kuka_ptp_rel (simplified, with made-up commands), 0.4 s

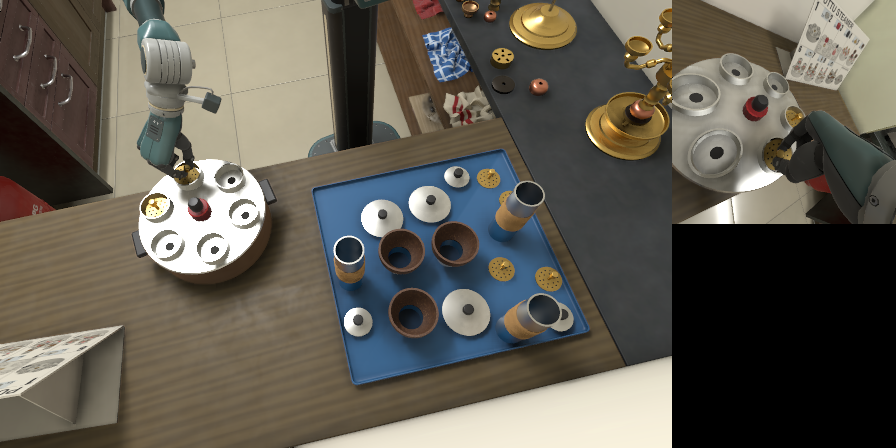R joints 105 125 -104 127 -125 77 -122, 272 -526 121, -6 5 -100, 60 -80 -8, 0, tips 16 34 124, 16 54 124, 6 45 62, -10 43 56, -22 42 51. Torso joints 654. Base. Camera 825 -374 811, -41 12 -90, 37 93 -5

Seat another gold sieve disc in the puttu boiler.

PTP_REL {A1 -0.34, A2 -0.16, A3 -1.00, A4 -0.16, A5 -0.74, A6 -0.97, A7 0.66}
GRIP(0.1)
SET_thumb({thumb_x -0.7, thumb_y -15.0, thumb_z 5.2})
SET_index({index_x -1.9, index_y 12.4, index_z 5.7})
SET_base({forward 0.0, left 0.0, turn_left -0.05})
